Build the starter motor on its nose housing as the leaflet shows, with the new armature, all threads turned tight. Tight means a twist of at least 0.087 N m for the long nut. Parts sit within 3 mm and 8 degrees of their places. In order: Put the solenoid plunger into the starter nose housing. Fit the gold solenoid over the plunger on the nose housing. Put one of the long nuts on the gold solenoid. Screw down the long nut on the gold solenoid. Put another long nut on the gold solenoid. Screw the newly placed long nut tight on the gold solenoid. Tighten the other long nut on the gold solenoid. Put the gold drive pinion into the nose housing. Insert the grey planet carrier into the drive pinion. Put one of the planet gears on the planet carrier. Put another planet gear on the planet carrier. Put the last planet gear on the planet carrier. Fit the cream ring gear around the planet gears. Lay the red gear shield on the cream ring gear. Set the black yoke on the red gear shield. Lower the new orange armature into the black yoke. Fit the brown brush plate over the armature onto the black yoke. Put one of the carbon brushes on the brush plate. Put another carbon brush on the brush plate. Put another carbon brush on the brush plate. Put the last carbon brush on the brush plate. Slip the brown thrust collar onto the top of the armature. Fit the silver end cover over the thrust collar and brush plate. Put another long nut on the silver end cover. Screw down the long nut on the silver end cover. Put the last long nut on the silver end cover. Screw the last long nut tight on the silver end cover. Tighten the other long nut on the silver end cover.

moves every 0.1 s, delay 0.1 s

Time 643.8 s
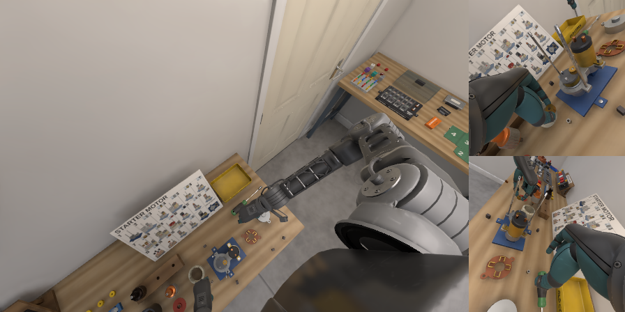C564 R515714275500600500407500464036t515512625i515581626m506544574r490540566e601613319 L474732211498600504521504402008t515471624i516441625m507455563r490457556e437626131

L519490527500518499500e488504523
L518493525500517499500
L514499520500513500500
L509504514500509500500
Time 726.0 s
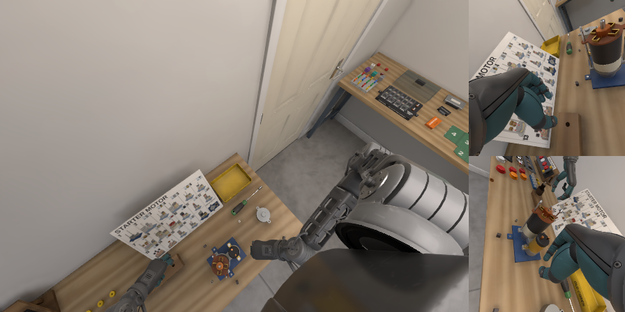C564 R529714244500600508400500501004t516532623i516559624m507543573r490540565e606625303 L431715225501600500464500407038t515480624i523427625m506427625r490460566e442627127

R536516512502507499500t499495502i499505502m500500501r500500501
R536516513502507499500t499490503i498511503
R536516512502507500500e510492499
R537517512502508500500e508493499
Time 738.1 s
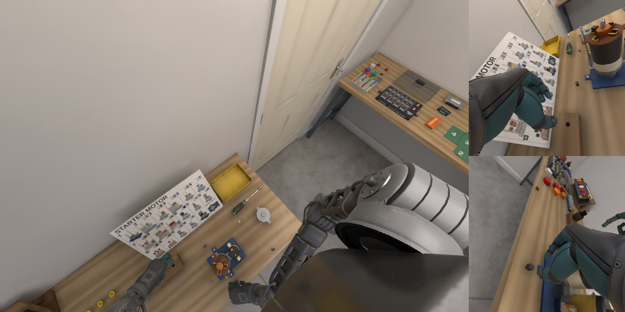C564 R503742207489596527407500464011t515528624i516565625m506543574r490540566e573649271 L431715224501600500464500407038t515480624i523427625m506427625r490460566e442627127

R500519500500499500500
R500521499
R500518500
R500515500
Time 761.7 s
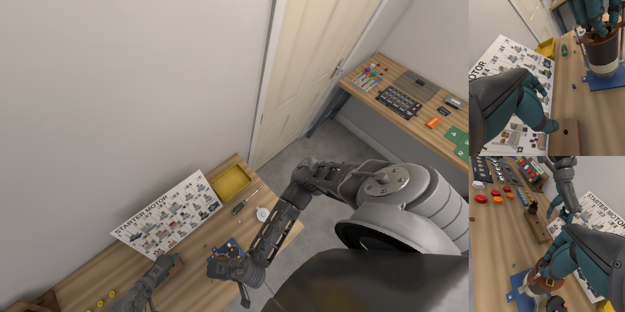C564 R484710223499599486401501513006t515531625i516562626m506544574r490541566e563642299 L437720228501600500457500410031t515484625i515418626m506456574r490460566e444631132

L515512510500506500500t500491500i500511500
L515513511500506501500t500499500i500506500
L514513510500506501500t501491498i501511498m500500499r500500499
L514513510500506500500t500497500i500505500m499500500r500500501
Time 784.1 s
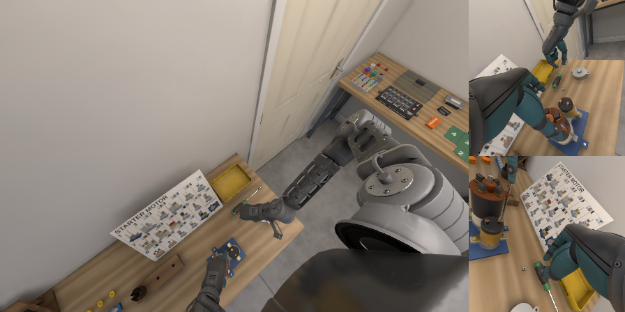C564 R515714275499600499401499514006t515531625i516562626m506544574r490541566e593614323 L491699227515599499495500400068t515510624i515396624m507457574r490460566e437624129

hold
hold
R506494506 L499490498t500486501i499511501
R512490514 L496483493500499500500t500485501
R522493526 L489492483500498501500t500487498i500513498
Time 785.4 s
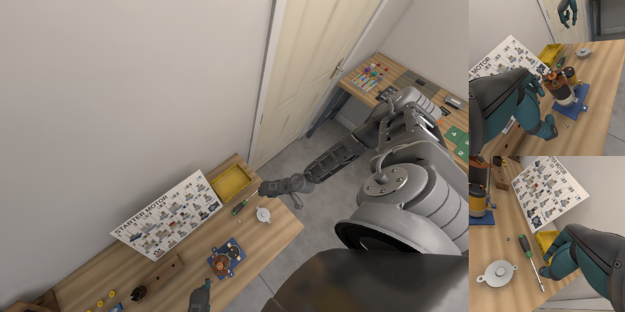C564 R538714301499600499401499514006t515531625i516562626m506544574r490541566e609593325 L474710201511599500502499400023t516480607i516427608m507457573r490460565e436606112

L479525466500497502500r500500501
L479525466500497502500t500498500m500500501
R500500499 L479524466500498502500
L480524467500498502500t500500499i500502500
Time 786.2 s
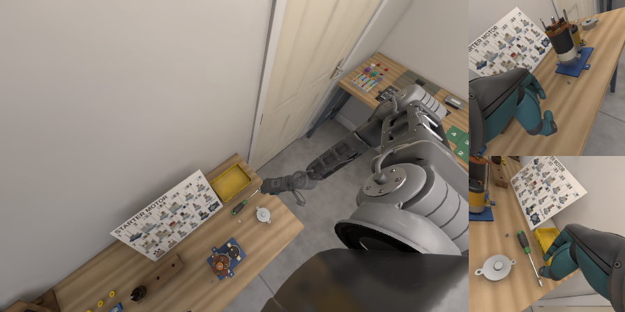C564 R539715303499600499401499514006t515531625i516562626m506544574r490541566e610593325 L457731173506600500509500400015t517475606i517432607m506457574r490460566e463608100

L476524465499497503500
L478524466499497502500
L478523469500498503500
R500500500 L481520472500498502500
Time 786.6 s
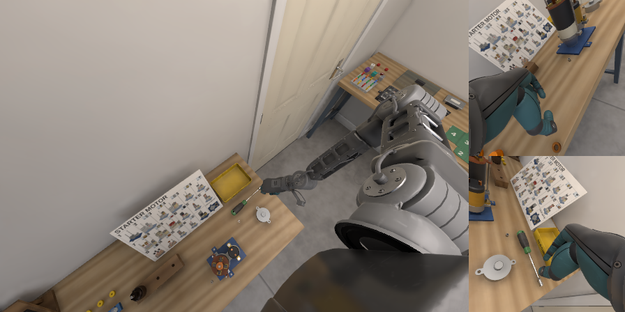C564 R539715303499600500401499514006t515531625i516562626m506544574r490541566e610593325 L448740158503600499513499401016t517475606i517430607m506457575r490460566e478616102

L486517476500498502500
L487513481
L491511485499499501500
L493507492
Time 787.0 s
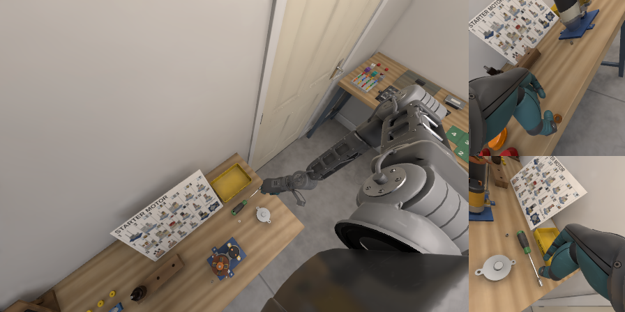C564 R539715303499600500401499514006t515531625i516562626m506544574r490541566e610593325 L442747148501600500515500401016t517475606i517430607m506457575r490460566e480621106

L498503497
hold
hold
L501510500
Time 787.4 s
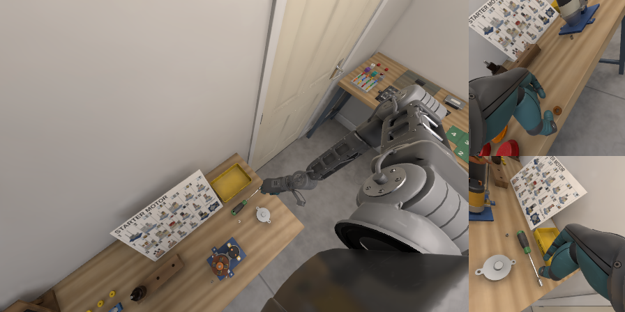C564 R539715303499600499401499514006t515531625i516562626m506544574r490541566e610593324 L441748147501600499516499401016t517475606i517430607m506457575r490460566e480622107

L502519500
L502522502
L501518501
L500515499
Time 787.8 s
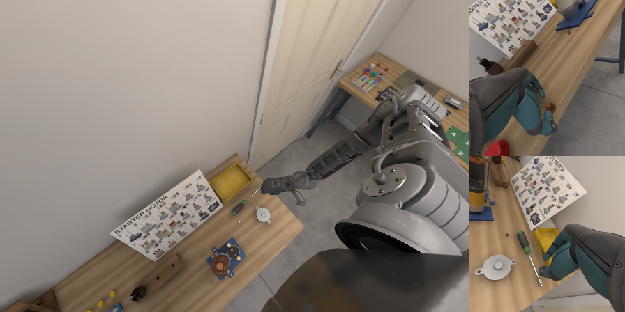C564 R539715303499600500401499514006t515531625i516562626m506544574r490541566e610593324 L441756147500600499516499401016t517475606i517430607m506457575r490460566e480629113

L500512499
L499507500
hold
hold
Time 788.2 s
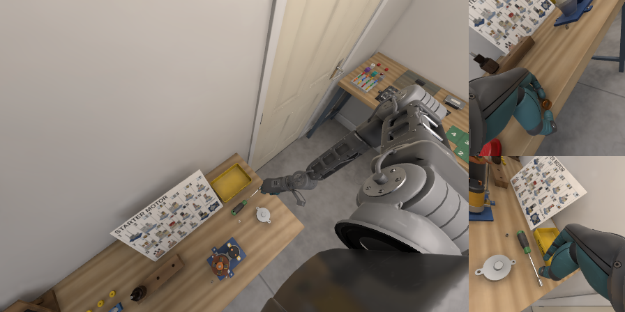C564 R539715303499600500401499514006t515531625i516562626m506544574r490541566e610593325 L441759147500600499516499401016t517475606i517431607m506457575r490460566e480631116

Lt501495500i500504501
hold
Li500504501
Lt500498500i500504500
Li501505500
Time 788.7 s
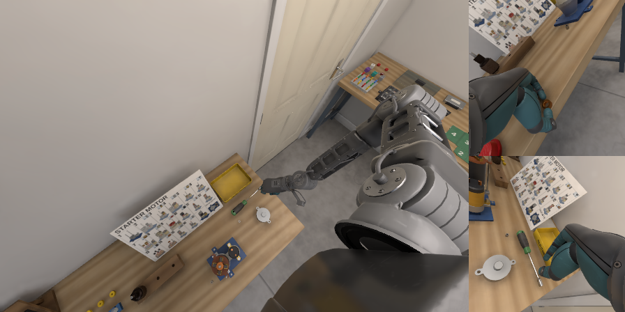C564 R539715303499600500401499514006t515531625i516562626m506544574r490541566e610593324 L441759147500600499516499401010t518470606i518435607m506457575r490460566e480631116

Lt500498500
Lt500498500i500504501
Lt500501500i499500500
Lt500499499i500502499m500500499r500500499
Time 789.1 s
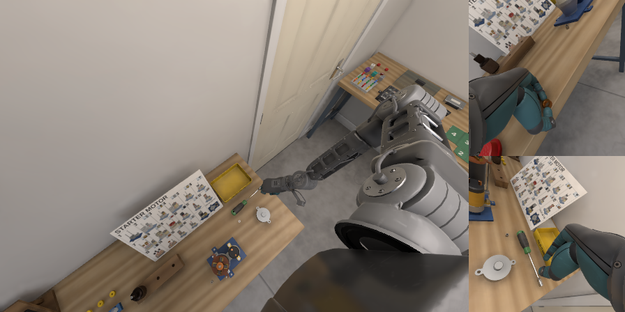C564 R539715303499600500401499514006t515531625i516562626m506544574r490541566e610593324 L441759147501600499516499401006t518469607i518438608m506457575r490460566e480631116

Lt501496498i501504498m500500497r500500497
Lt501495498i501505498
Lt500494498i501506498m500500497r500500497
Lm500500497r500500497
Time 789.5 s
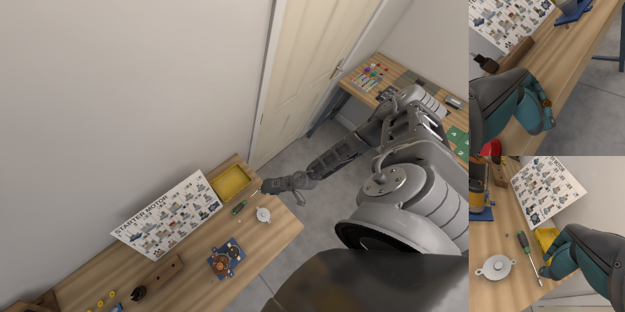C564 R539715303499600499401499514006t515531625i516562626m506544574r490541566e610593324 L441759147500600499516499401005t518469606i518439607m506457572r490460564e480631116

Lm500500497r500500497
Li501506498m500500497r500500497
L501499501m500500497r500499497
L504490506500503500500e505493491
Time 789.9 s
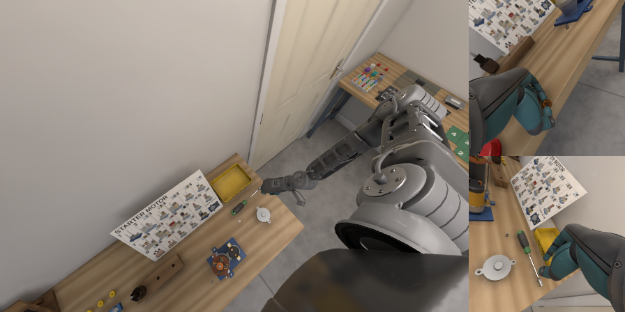C564 R539715303499600499401499514006t515531625i516562626m506544574r490541566e610593325 L441759147500600499516499401005t517468606i518439607m506457568r490460560e480631116

L507479514500506500500m500500497r500499498e504484482
L513472525500510500500e497477477
L518470535500513500500m500499498r500499498e487476478
L522471541501515500500e478478482
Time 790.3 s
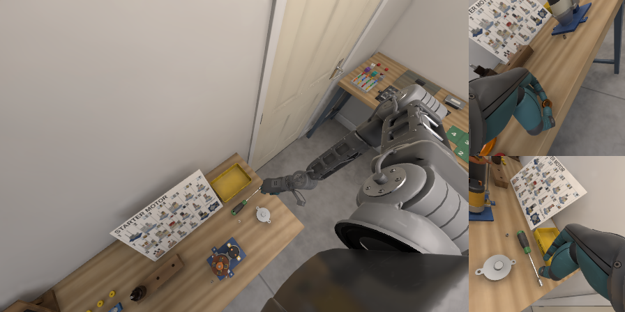C564 R539714303499600499401499514006t515531625i516562626m506544574r490541566e610593325 L445750154500600499505499400005t517468606i518439608m506457564r490458557e478623108

L523471543501516500500e469480487
L523471543501516500500m500499499r500499499
L523471543501515500500
L522471541501515499500e451486506
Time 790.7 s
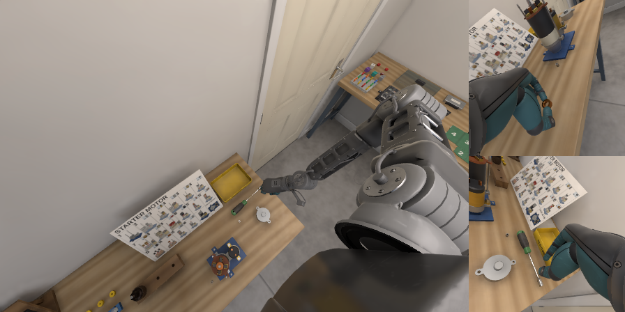C564 R539715303499600500401499514006t515531625i516562626m506544574r490541566e610593325 L455738172500600499482499402006t517468606i518439608m506455563r490457556e462615104

L522471540500515499500e466493508
L522472541500515499500e488503507
L524472542500515499500e503511506
L522471542500515500500e506515508
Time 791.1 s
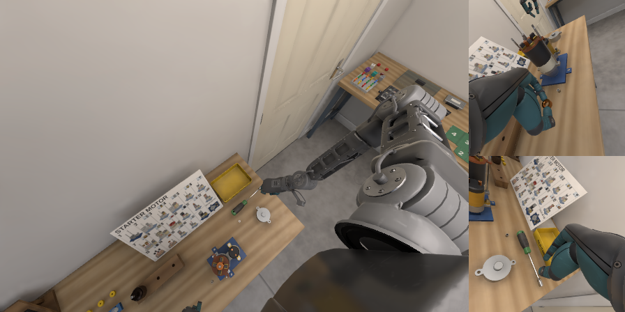C564 R539715303499600499401499514006t515531625i516562626m506544574r490541566e610593325 L464727189500600500461500408006t517468606i518439608m506455563r490457555e455615107

L521471542500515500500e505517512
L522471542500515500500e503520516
L522471542500515500500
L522472542500515500500
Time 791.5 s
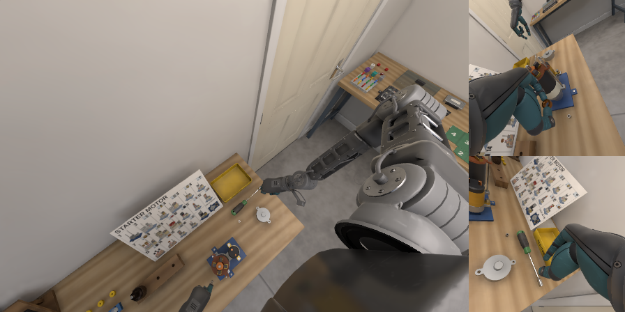C564 R539715303499600500401499514006t515531625i516562626m506544574r490541566e610593325 L474715207500600500442500419006t517468606i518439608m506455563r490457555e456623113

L522472542500515499500
L521477539501514499500
L518484534501512500500
L512498522500508500500
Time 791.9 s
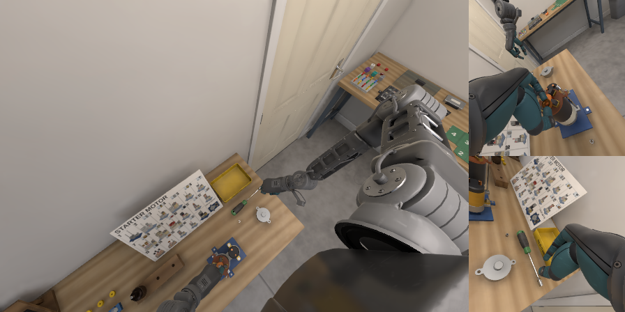C564 R539715303499600500401499514006t515531625i516562626m506544574r490541566e610593325 L482704224500600500426501432006t517468606i518439608m506455563r490457555e457634126

L506511511500505499500
L502512503
hold
hold
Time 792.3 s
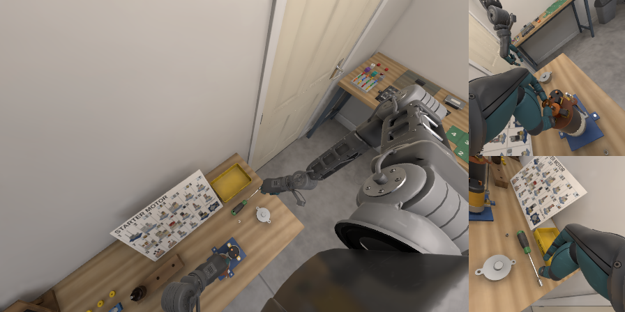C564 R539715303499600500401499514006t515531625i516562626m506544574r490541566e610593325 L485707228501600500422501437006t517468606i518439608m506455563r490457555e458637130

hold
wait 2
L500501499500500501500
L500502499501500501500
L500504500
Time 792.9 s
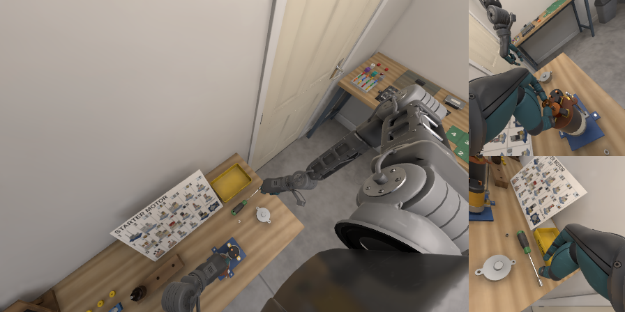C564 R539715303499600499401499514006t515531625i516562626m506544574r490541566e610593325 L485707228500600501422501437006t517468606i518439608m506455563r490457555e458636129

L500505500
L500505501
L500504500
L500504500
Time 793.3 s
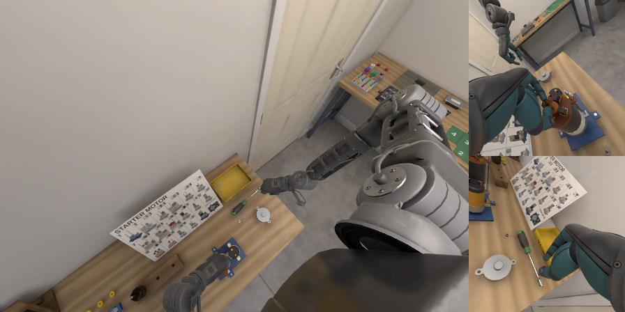C564 R539715303499600500401499514006t515531625i516562626m506544574r490541566e610593325 L485709228500600501422501437006t517468606i518439608m506455563r490457555e459637130

L500504500
L500505500
L500505500
L500505500
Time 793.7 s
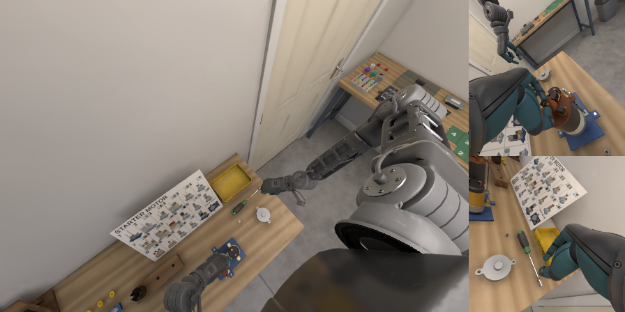C564 R539715303499600500401499514006t515531625i516562626m506544574r490541566e610593325 L485711228500600501422501437006t517468606i518439608m506455563r490457555e459637130

L500505500
L500505500
L500505500
hold
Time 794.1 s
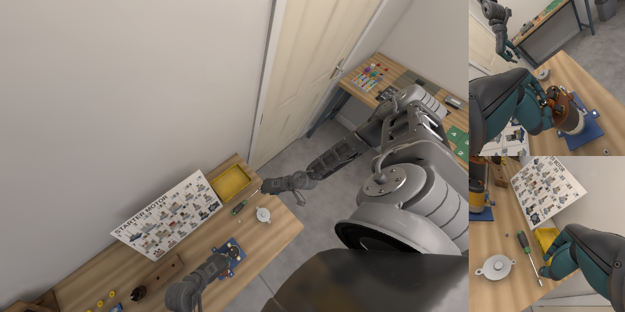C564 R539715303499600500401499514006t515531625i516562626m506544574r490541566e610593325 L485713228500600501422501437006t517468606i518439608m506455563r490457555e459638131

hold
L500500499
hold
hold
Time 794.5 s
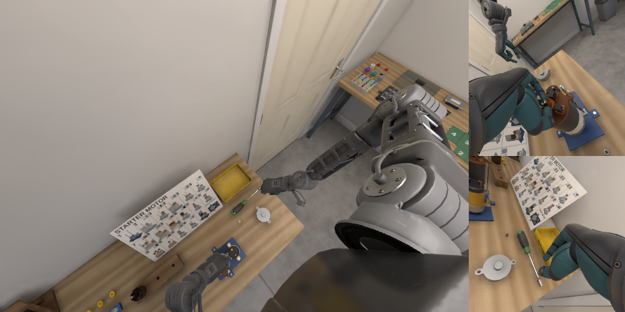C564 R539715303499600499401499514006t515531625i516562626m506544574r490541566e610593325 L485713228500600501422501437006t517468606i518439608m506455563r490457555e459638131

hold
L500500500
hold
Lt501497499i501504498
Lt500499500i500501500
Lt500502500i500498500
Lt499504501i499496500
Lt499505500i499496500
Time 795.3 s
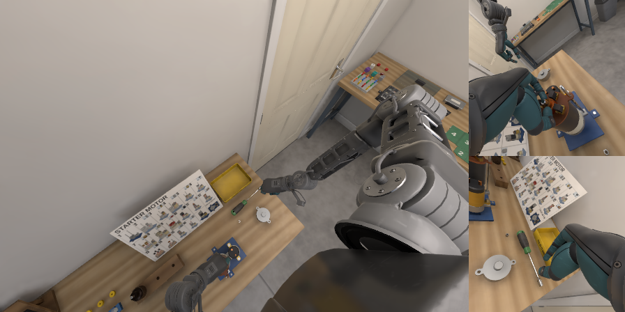C564 R539715303499600499401499514006t515531625i516562626m506544574r490541566e610593325 L485713228500600501422501437008t518469607i518437608m506455563r490457555e459638131

Lt500503500
Lt500501499i500498500
hold
hold
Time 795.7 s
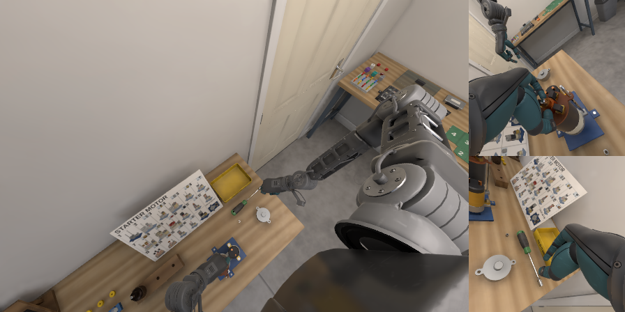C564 R539715303499600499401499514006t515531625i516562626m506544574r490541566e610593325 L485713228500600501422501437013t517473606i518434608m506455563r490457555e459638131

Lm500501504r500502504
Lm500500506r500503506
Lm500500506r500503507
Lm500500506r500501506
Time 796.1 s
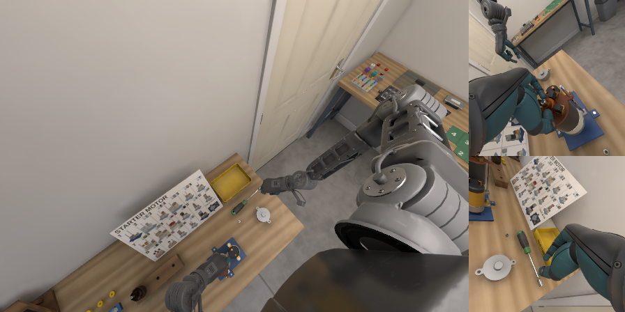C564 R539715303499600499401499514006t515531625i516562626m506544574r490541566e610593325 L485713228500600501422501437013t517473606i518433608m506455568r490460560e459638131

Ri500502500m500500501 Lm500501505r500500504
Rt500491501i500512502m499500510
Rt500476502i502526502m498509530 Lr500500501
Rt500464500i505535500m498538546 Lm500500501r500500501
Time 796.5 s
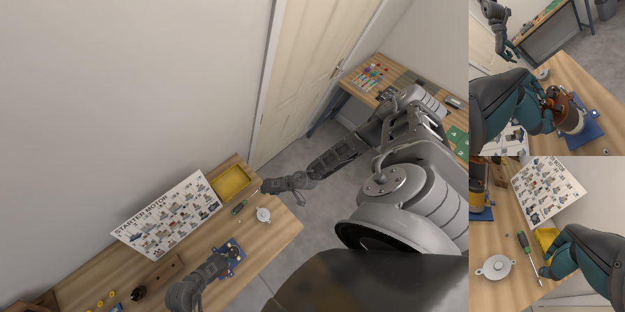C564 R539715303499600499401499514015t515526626i516570627m506543581r490541566e610593325 L485713228500600501422501437013t517473606i518433608m506456573r490460565e459638131

Rt500467497i505530497m500558537
Ri506518496m502544517
Ri504507498m502526502
Rm501511500
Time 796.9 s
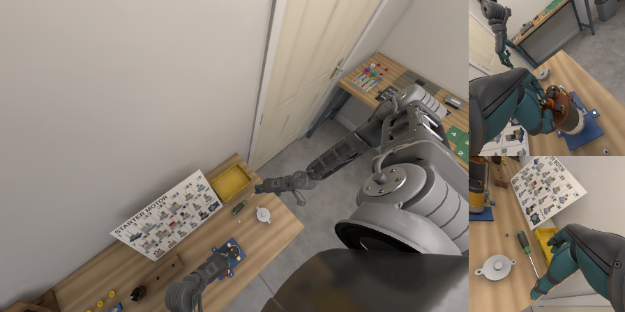C564 R539715303499600499401499514096t515490624i522603625m506598626r490541566e610593325 L485713228500600501422501437013t517473606i518433608m506456574r490460566e459638131

hold
R499503497500497500500t500507501i500496500m500496500 L499494500
R499511491501490500500i500495500m500496499 L499481500500499500500
R498517485502485500500i500497500m500496500 L490472502500496500500
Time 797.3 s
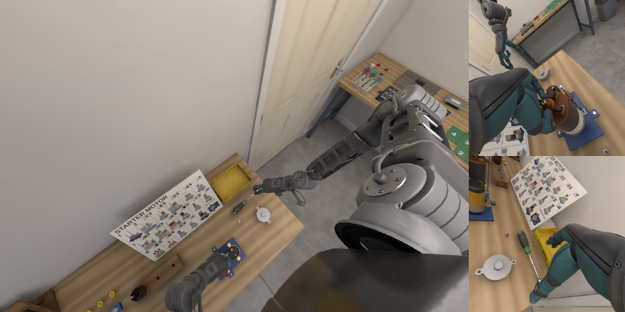C564 R539715302499600500401499511094t515493624i523600626m506603625r490541566e609594324 L485711228500600501422501437013t517473606i518433608m506456574r490460566e459637130

R499519482502483501500m500496500 L473474507499491500500
R498519483502483501500 L458481512499488500500
R499519483502483500500t500501500i501506498m501500500 L450490514500487500500
R498519483502482500500t500505501m500499500r500500499 L447497514500486500500
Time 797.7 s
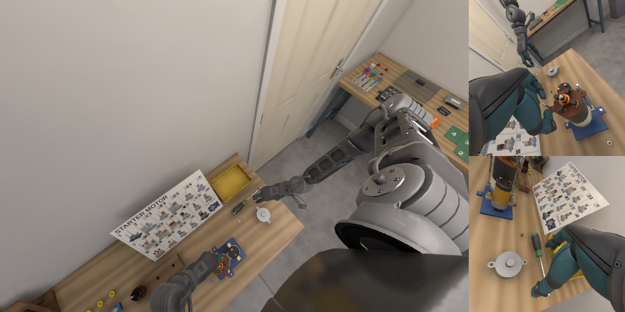C564 R538724295498600503401498487086t515496624i523595627m506598625r490541566e606602323 L473702232500600500431501427013t517473606i518433608m506456574r490460566e455635129

R498519483502482500500t501500500r501500500 L446499514499486500500
R499519483502483500500t500499500i500503498m500499500 L446499515499486500500
R499519482502483501500r500500501e490518495 L446499515500487500500
R499519483502484501500t500499500i500503498e491517494 L450499514500487500500
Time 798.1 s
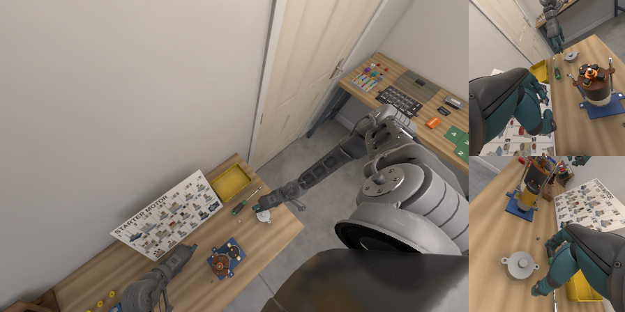C564 R538732288497600505408499462085t515496624i523596627m506598625r491540566e602609321 L450701238500600500447500415013t517473606i518433608m506456574r490460566e451636134

R499517486502485500500i500504498 L455498513500488500500
R500512490501489500500 L462499511499490500500
R500506495501494500500t500502500i500508498m500499500 L470500508500493500500
Rt500507501i500505499m500497500r500500498 L481500506500495501500
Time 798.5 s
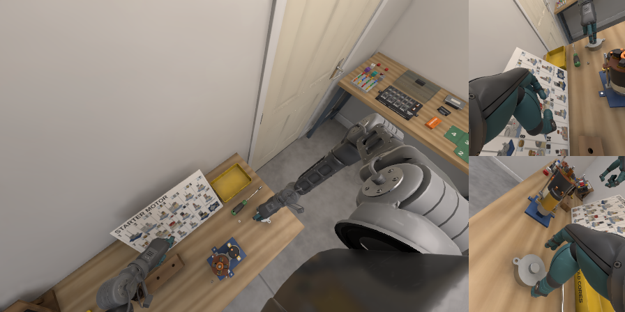C564 R537738283495600507416500445086t515496624i523596627m507598625r490541566e600614319 L432701243501600499461499408013t517473606i518433608m506456574r490460566e447637140

Rt500511501i500501500m500494500r500500497 L491500502
Rt500497500i501499500m500501500r500499500
Ri501498499r500500502
Rt500493499i500498499r500500502
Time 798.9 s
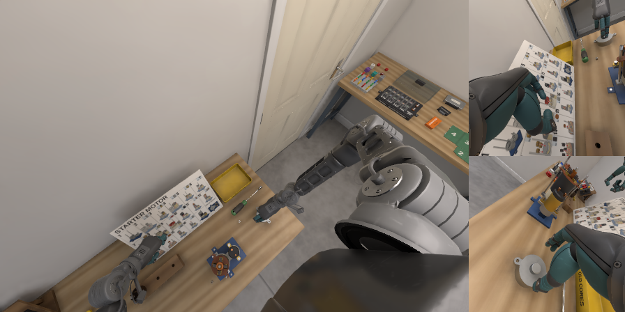C564 R537738282495600507417500444081t515500625i523597627m506595625r490540565e600614319 L428701244500600499464499407013t517473606i518433608m506456574r490460566e447637140

Ri500502498
R500501500i500499499
R499509500i500500499e487504504
R499518500i501506498e477509506
